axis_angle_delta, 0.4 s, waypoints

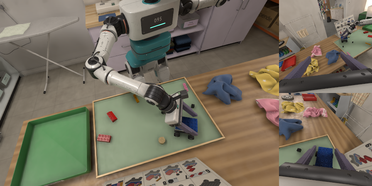R 679 -103 93, 43 55 -71, 79 -61 0, 81. L 335 368 409, 76 -34 -55, -48 -87 -13, 128. Base. Camera 815 -379 674, -57 18 -80, 41 91 -9

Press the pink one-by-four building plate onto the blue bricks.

right position: -4.1 1.5 3.1; rotation: -0.85 0.52 -0.03 0.8
left position: 0.0 0.0 0.0
base: -0.1 0.0 0.0
